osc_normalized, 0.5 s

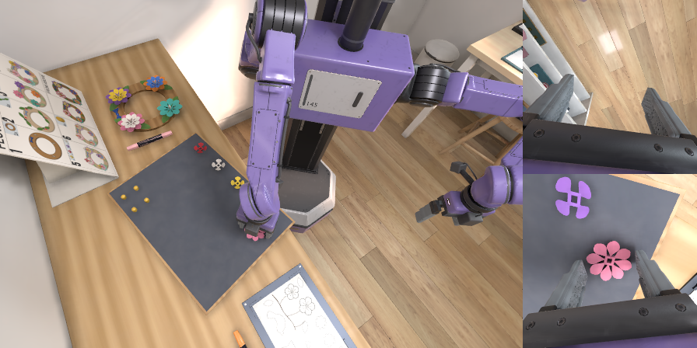R 506 -161 36, 0 0 -100, 19 98 0, 67. L 402 328 89, 0 0 -100, -11 99 1, 94. Base. Camera 721 -151 739, -48 -3 -88, -17 98 6

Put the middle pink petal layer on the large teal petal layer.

[0.001, -0.001, -0.032, 0.000, 0.000, -0.007, -0.25, 0.000, 0.000, 0.000, 0.000, 0.000, 0.000, -1.00, 0.000, 0.000, 0.000]
